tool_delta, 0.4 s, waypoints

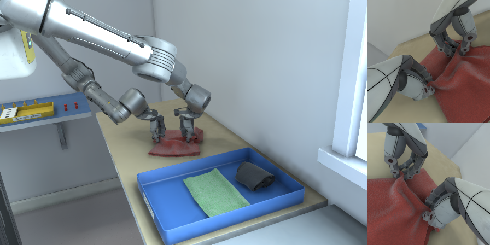R -18 546 1204, -1 100 2, -31 -2 95, 5, tips 17 41 132, 24 63 134, 7 61 135, -11 59 132. L -142 545 1212, 1 100 2, -44 2 -90, 4, tips 18 -46 134, 25 -66 135, 6 -67 135, -11 -61 131. Base. Camera 571, -2 37 93, 100 6 0

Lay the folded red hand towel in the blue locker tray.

R500500451500500501495t502523491i498487495m499489496r500498500 L499499453500500500497t503474488i498515495m499510496r500499500 B500500500
